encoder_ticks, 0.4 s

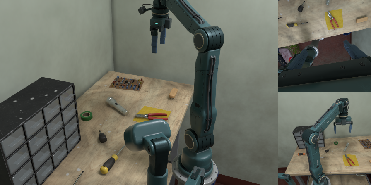R joints 43 -1 76 0 104 -44, 232 -220 435, 0 0 -100, 0 -100 0, 110. Camera -58 804 804, 30 -82 -49, -94 -35 1
2542,2038,2917,2047,3235,1553,110

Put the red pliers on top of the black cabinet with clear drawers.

2586,2051,3079,2025,3051,1490,97
